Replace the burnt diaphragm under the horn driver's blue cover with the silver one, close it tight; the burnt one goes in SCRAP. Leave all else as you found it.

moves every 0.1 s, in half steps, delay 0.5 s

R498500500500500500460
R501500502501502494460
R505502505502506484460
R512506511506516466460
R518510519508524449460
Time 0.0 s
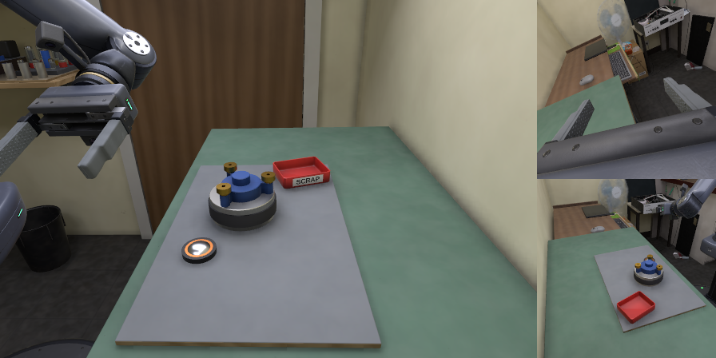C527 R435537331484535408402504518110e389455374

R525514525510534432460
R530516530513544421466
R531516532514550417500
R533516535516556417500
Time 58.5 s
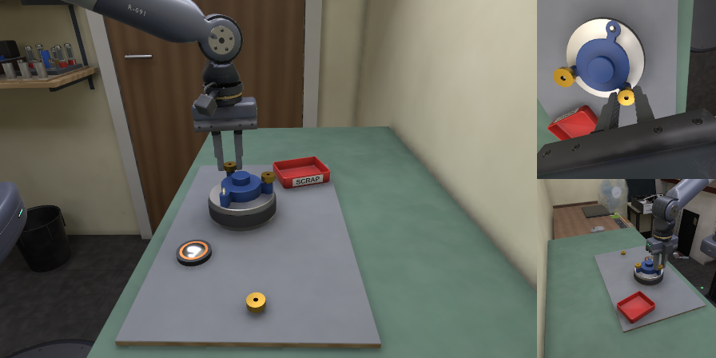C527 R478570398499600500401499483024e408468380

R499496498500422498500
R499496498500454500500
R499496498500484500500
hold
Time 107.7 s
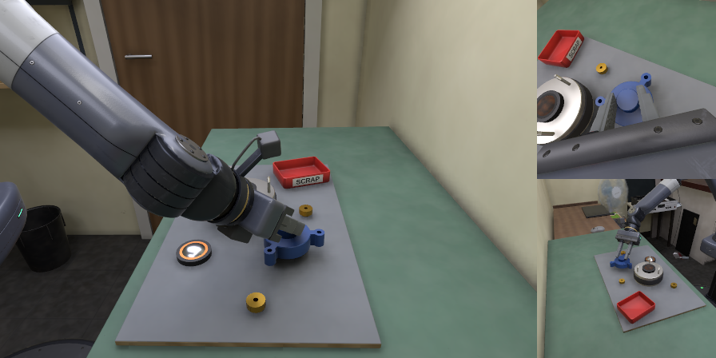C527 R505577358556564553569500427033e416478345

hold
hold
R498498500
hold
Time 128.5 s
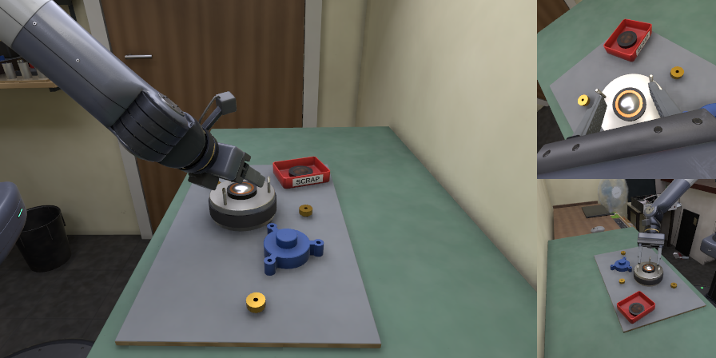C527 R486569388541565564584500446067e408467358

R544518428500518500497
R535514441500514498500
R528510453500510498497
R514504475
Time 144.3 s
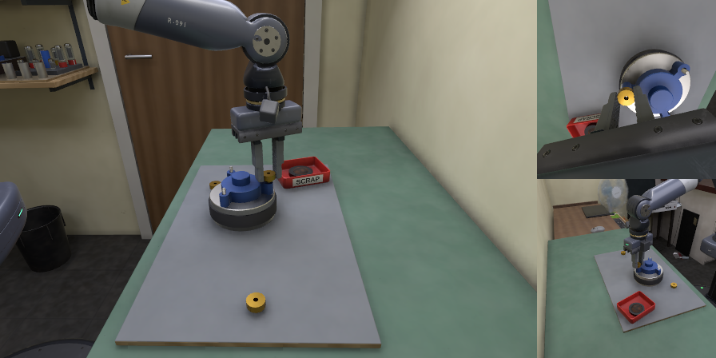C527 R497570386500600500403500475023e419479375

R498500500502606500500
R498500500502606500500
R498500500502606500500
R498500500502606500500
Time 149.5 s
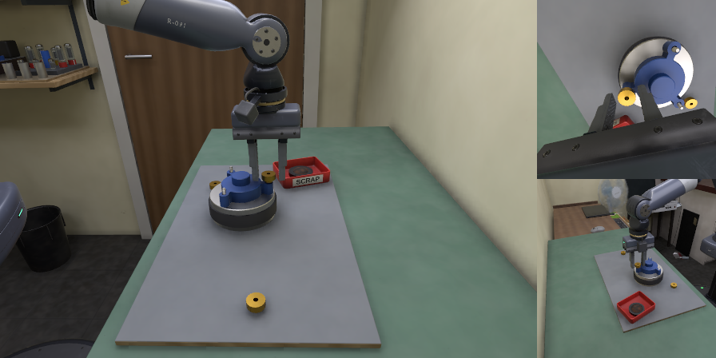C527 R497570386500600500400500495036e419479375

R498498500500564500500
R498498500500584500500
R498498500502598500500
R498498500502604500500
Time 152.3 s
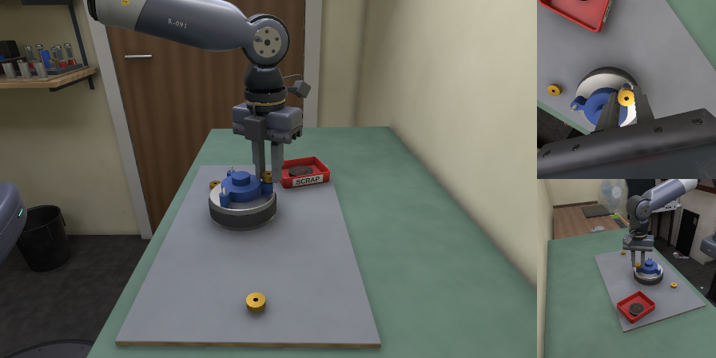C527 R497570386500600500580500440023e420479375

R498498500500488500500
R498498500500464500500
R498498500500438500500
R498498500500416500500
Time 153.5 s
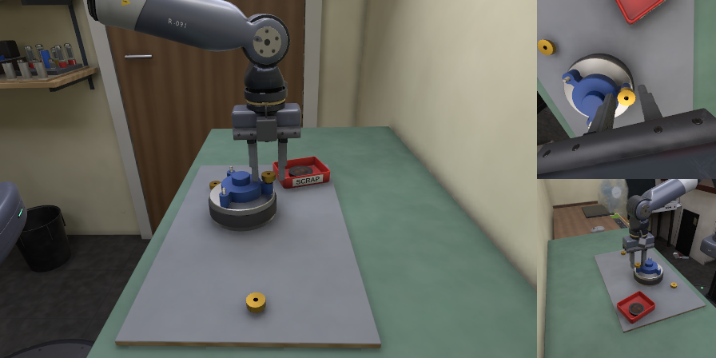C527 R497570386500600500598500520036e419479375

R499498498500396500500
R499498498498394500500
R498498500498396500500
R498498500498394500500
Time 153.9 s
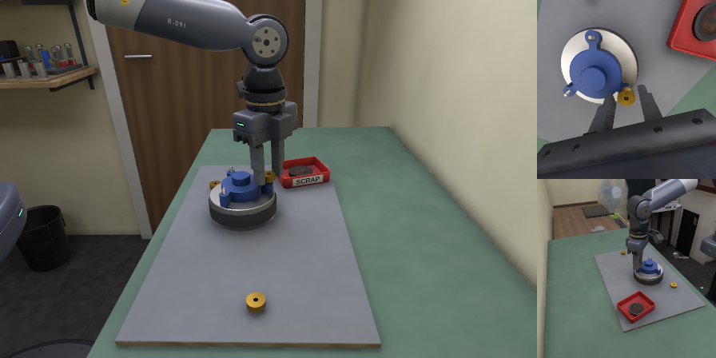C527 R497570386500600500562500578036e419479375

R498498500500396500500
R498498500500396500500
R498498500498396500500
R498498500498396500500
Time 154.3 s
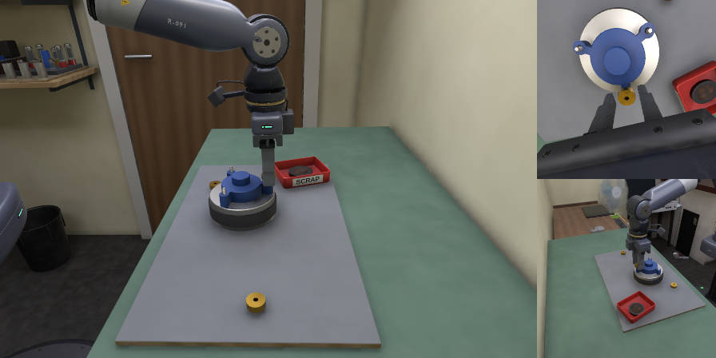C527 R497570386500600500488500599036e420479375

R498498500500394500500
R499498498500396500500
R499498498499396498500
R498498500499406498500
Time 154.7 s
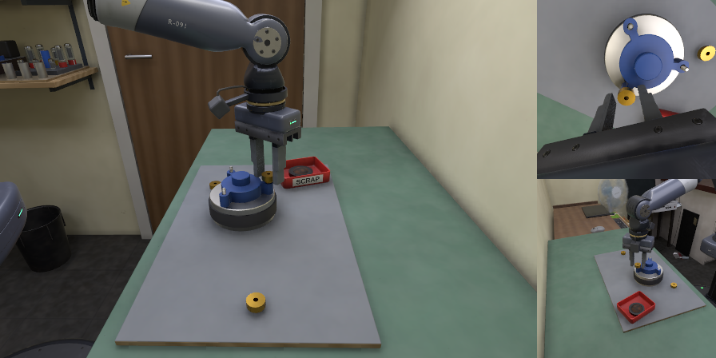C527 R497570386500600500421500561036e420479375

R498498500500422500476
R498500500500458500500
R498500500500496500500
R498498500500534500500
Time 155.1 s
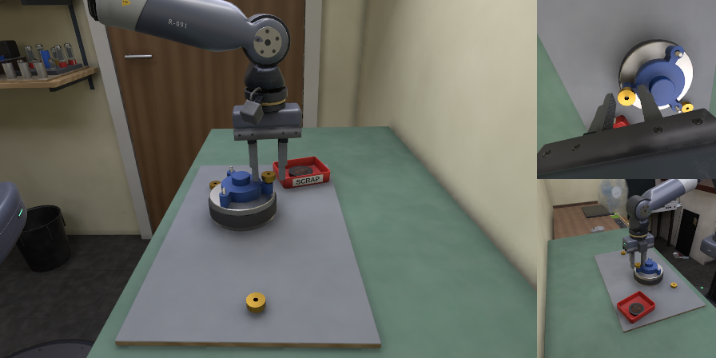C527 R497570386500600500401500486036e420479375

R498498500500564500500
R498498500502584500500
R498498500502598500500
R498498500502604500500
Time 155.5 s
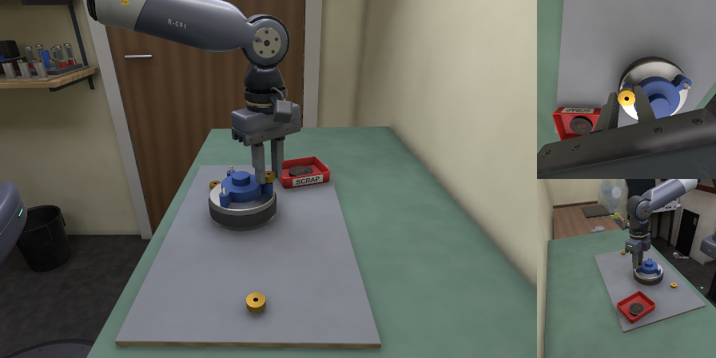C527 R497570386500600500416500446024e420479375

R498498500502604500500
R500498500502604500500
R500498500502604500500
R500498500502606500500
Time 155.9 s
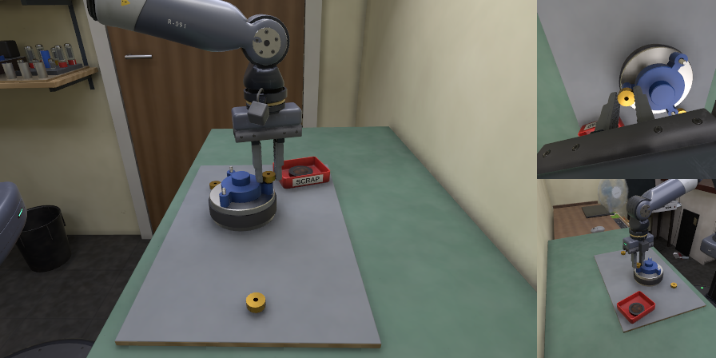C527 R497570386500600500400500493023e420479375

R500498500502606500500
R500498500502602499500
R500498500502604499500
R500498500502606499500
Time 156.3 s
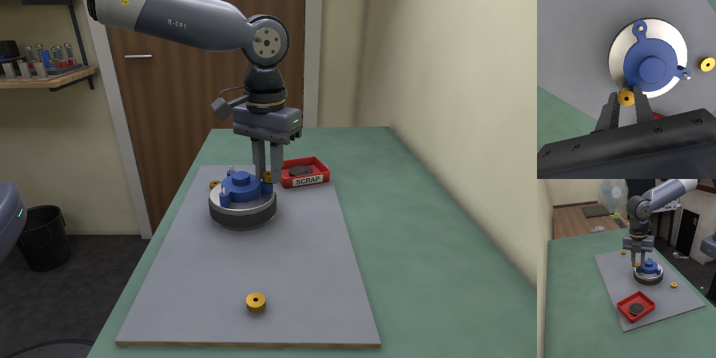C527 R497571386500600500425500566023e420479375

R500498500502606499500
R500498500502606499500
R500498500504606499500
R500498500504606499500
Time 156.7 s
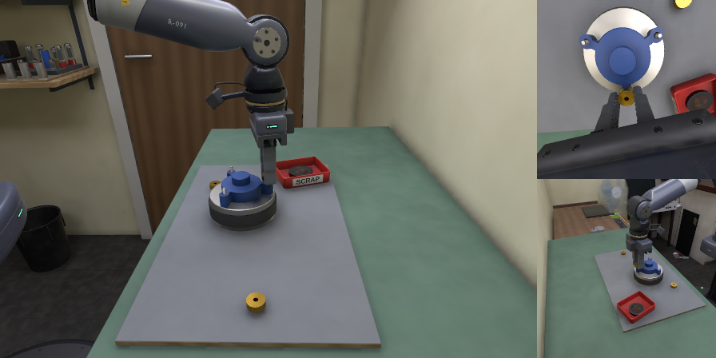C527 R497571386500600499494501600023e420479376

R500498500502604499500
R500498500502604499500
R498498500502604499500
R498498500500606498500
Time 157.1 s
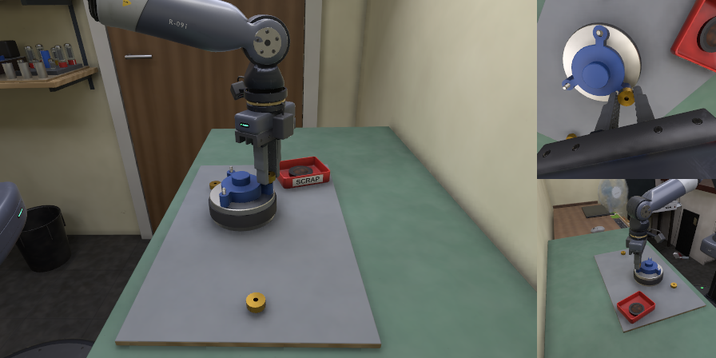C527 R497571386499600499575501566023e420479376

R498498500500602498500
R498498500500594498500
R498498500500580498500
R498498500500548498500
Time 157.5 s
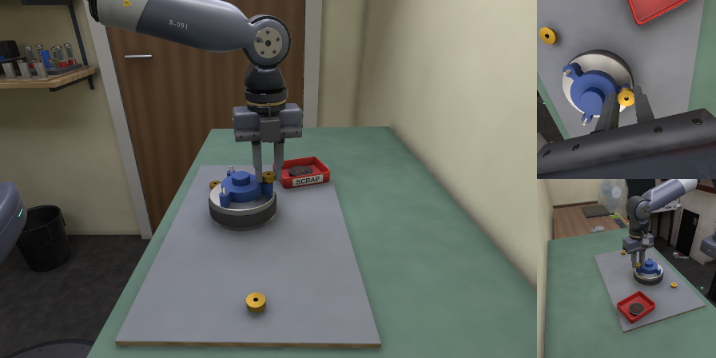C527 R497571386499600500600501502023e420480375

hold
hold
hold
R498498500500496498512
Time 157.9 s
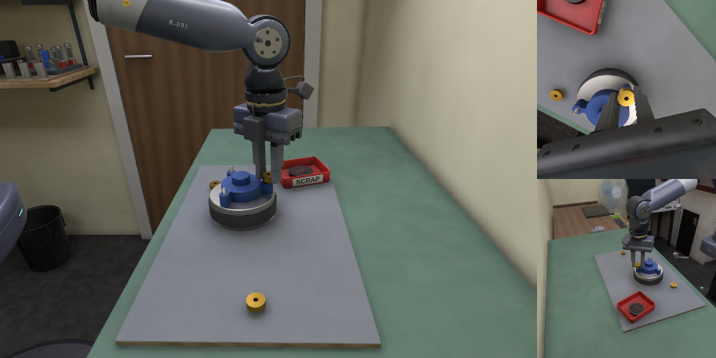C527 R497571386499600500576500435023e420479375

R498498500500488498500
R498498500500464500500
R500498500498436500500
R500500500498414500500
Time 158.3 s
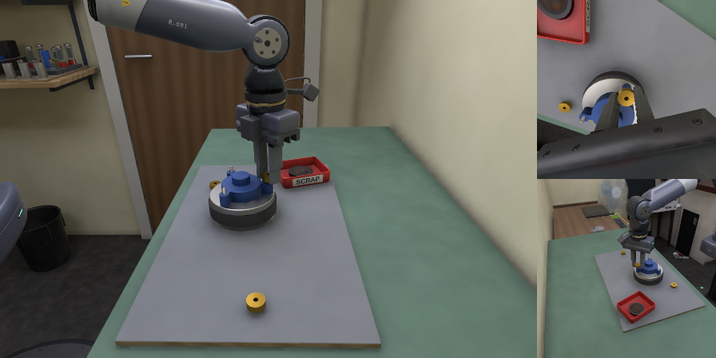C527 R497571386500600500566500425023e420479375

R498498500500402500500
R499498498500396500500
R499498498498396500500
R498498500498396500500
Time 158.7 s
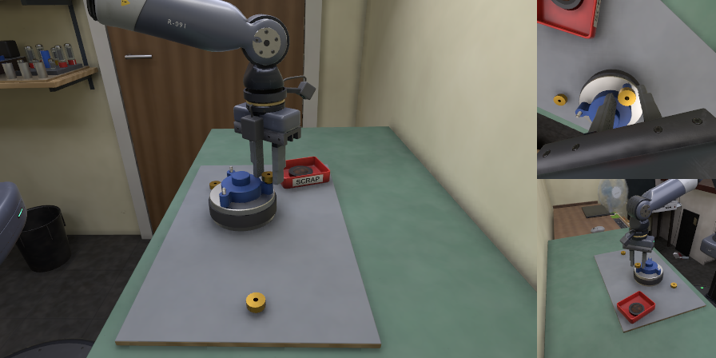C527 R497571386500600500584500446035e420479375

R498498500500394500500
R499498498500394500500
R499498498500396500500
R498498500500394500500
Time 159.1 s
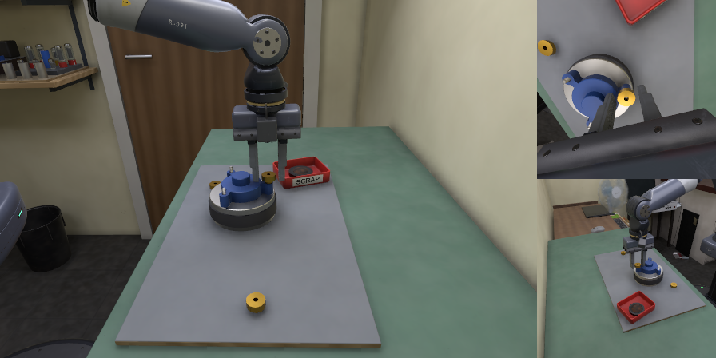C527 R497571386500600500598500519035e420479376

R498498500498394500500
R498498500498394500500
R498498500500394500500
R498498500500396500500
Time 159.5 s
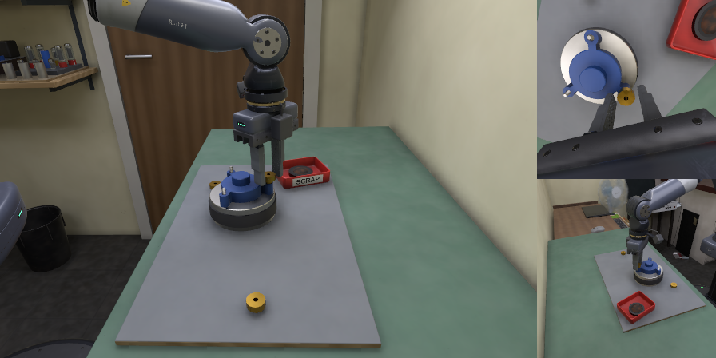C527 R497571386500600500563500578035e420479375

R498498500498398500500
R498498500499394498500
R499498498500396500500
R497498497500394500500
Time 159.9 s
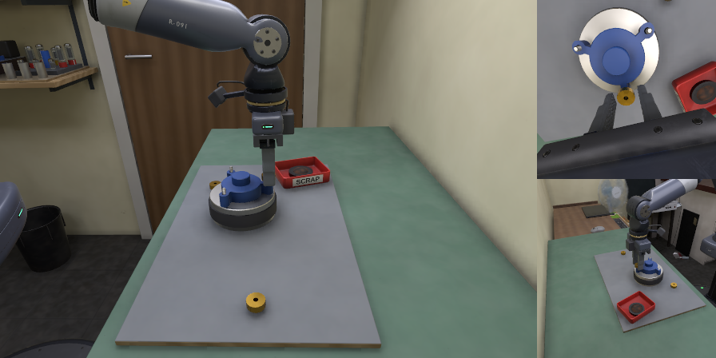C527 R497570386500600500487500599035e420479376

R498500500498394500500
R498498500498396500500
R498498500500396500500
R498498500500406500500
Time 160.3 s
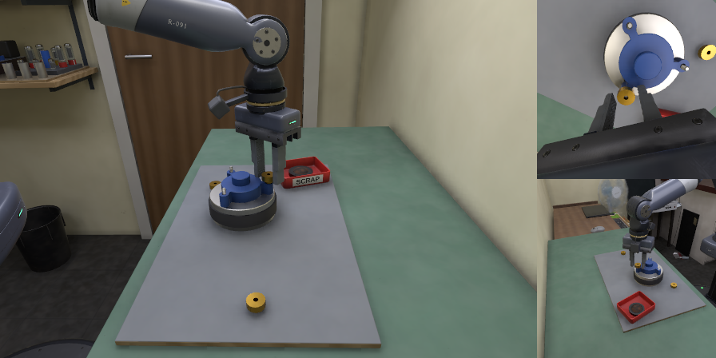C527 R497570386500600500421500561035e420479376

R498498500498422500476
R498498500500456500500
R499498498500496498500
R500498498500534498500
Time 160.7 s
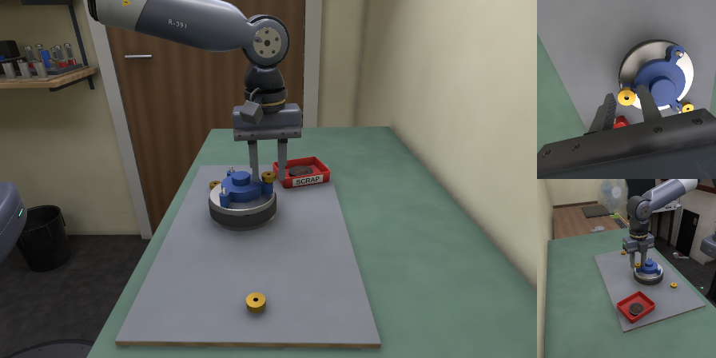C527 R497571386500600500403500477035e420479375

R500498498500564500500
R500498498502586500500
R500498498502600499500
R499498498500604498500
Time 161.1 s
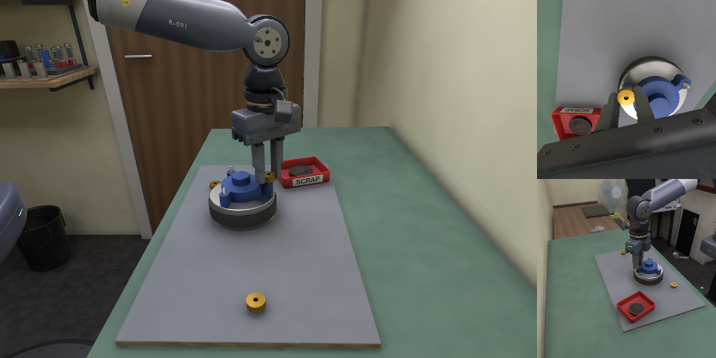C527 R497571386499600500417500444024e420479375

R499498498500606500500
R499498498502606500500
R499498498502604499500
R498498500502606500500
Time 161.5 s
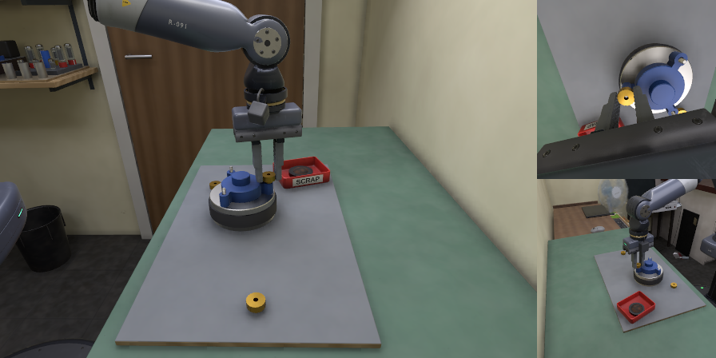C527 R497571386500600500400500493023e420479375

R498498500502606500500
R498498500502604500500
R498498500502604500500
R498498500502604500500
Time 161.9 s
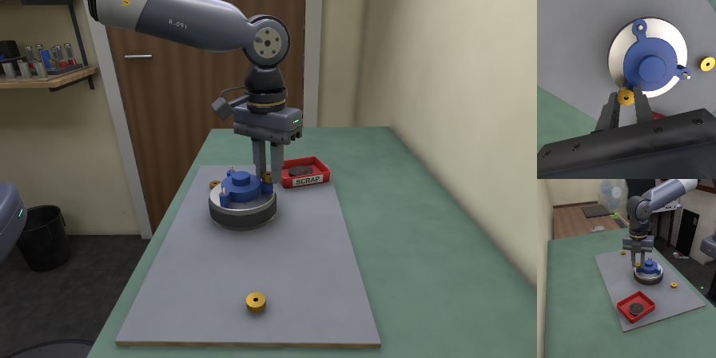C527 R497571386500600500425500566023e420479375

R498498500502604500500
R498498500502606499500
R498498500502606499500
R498498501504604499500
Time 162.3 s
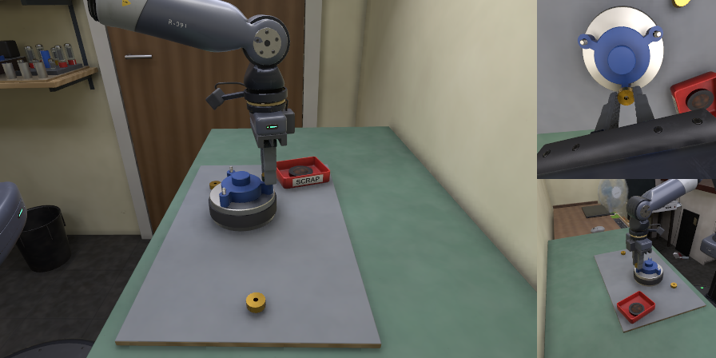C527 R497571386500600499495501600023e420479375

R498498501504606499500
R498498501502604499500
R498498501502604499500
R500498502502606499500
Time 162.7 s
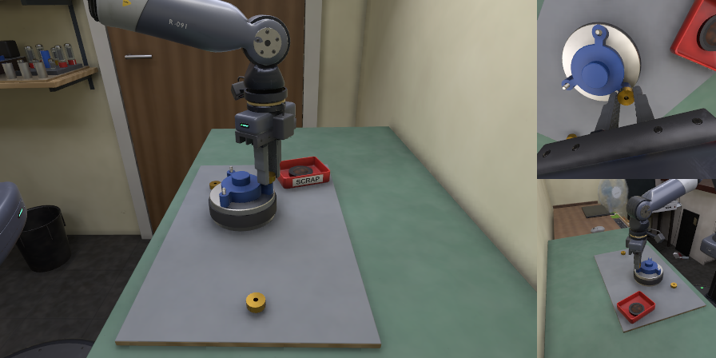C527 R497571386500600499568501573023e420479376

R500498502502602499500
R500498502502592499500
R500498500502580499500
R500498500500546498500
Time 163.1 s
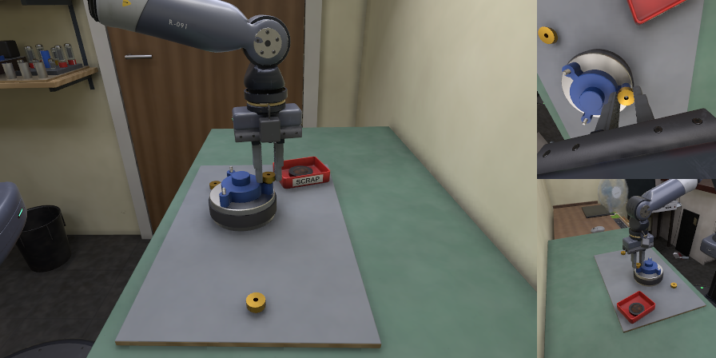C527 R497571386499600499600501502023e420479375

R500498500500518498500
hold
hold
R500498500500518500500
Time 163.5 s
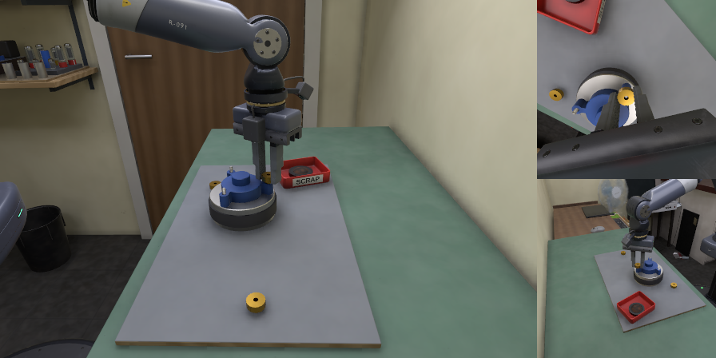C527 R497571386499600500576500435023e420479375

R500498500500534500500
R500498500500538498500
R498498500500534498515
R498498500500522500500
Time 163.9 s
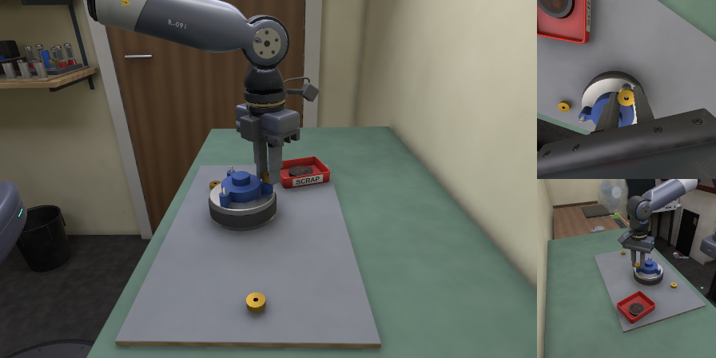C527 R497571386500600500567500426023e420479375

hold
hold
hold
hold
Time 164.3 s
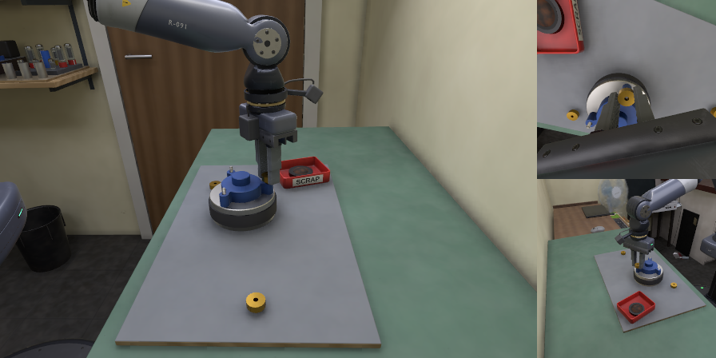C527 R497571386500600500550500413024e420479375

R498492500
R498484500500496500500
R496476501500482498500
R491472504500466500500
R481472512500446500500
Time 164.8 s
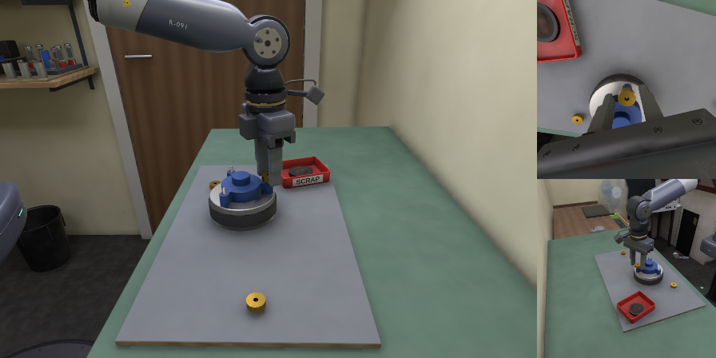C527 R497571386500600499544500410038e420479376

R472480522500428500500
R462492530500414500500
R456502537500406500500
R451508540498404500500
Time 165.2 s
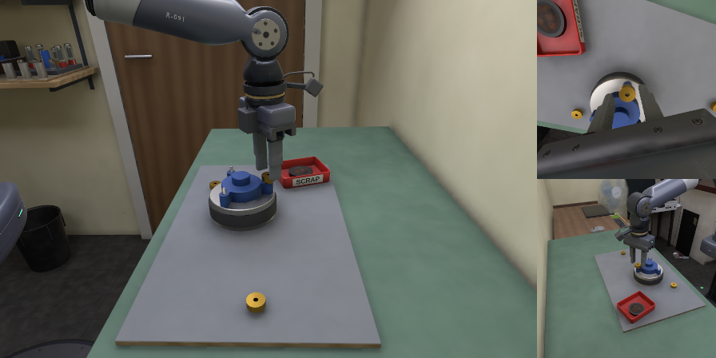C527 R497567387500600500552500415038e419478375

R451510540498404500500
R451510542500402500500
R451510542500402500500
R449510539500402500500
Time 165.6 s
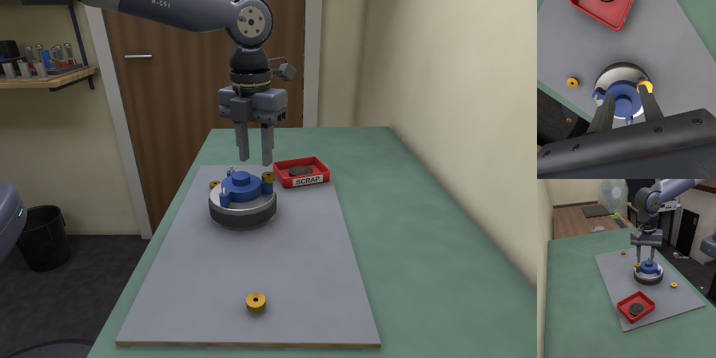C527 R490564392500600500590500457038e414473377

R452514538500402500500
R459520533500402500500
R467528525498404500500
R480536516498410500500
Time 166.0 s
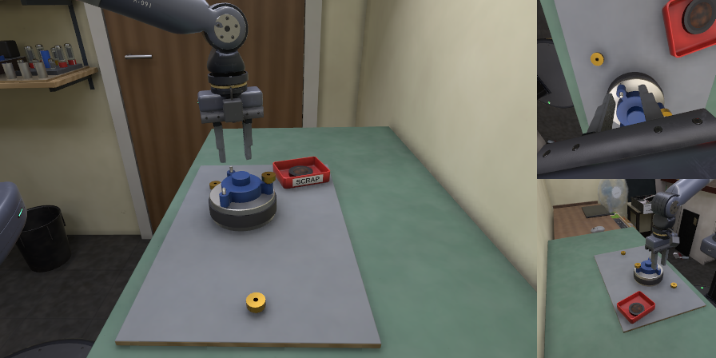C527 R480567401500600500596500529038e408469381

R487542509500416500500
R493542502500426500500
R496534499500442500500
R498518500500468500500
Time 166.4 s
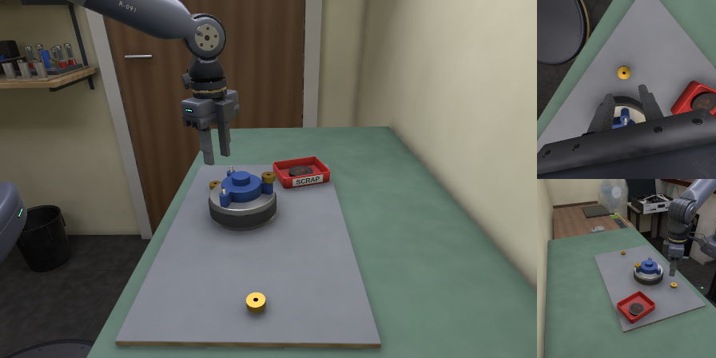C527 R470571409500600500550500587038e404466385

R500506498
hold
R499498498
hold
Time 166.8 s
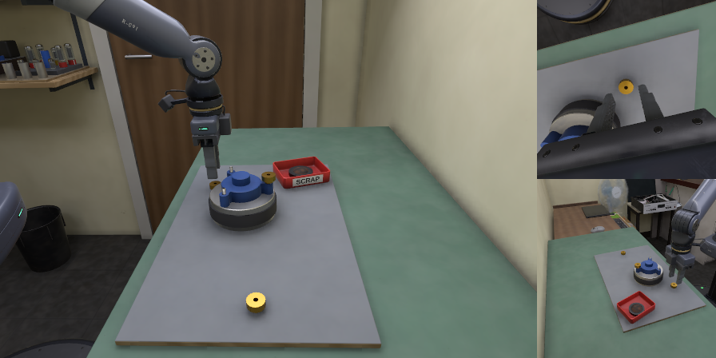C527 R468581411500600500488500599038e406469387

R499504498
R499512498
R499520498
R499524498
R499520498
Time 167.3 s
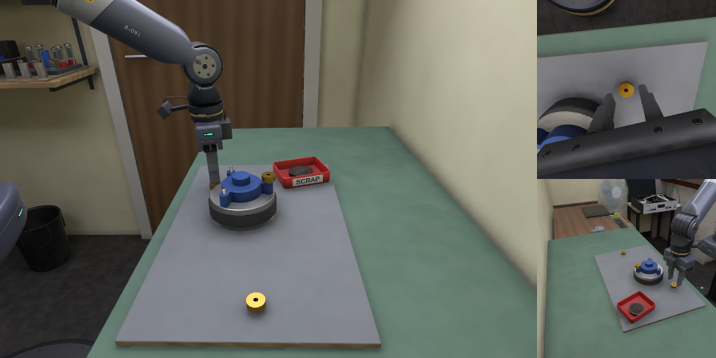C527 R468582411500600500484500599038e407469388

R498512500
R498506500
hold
hold
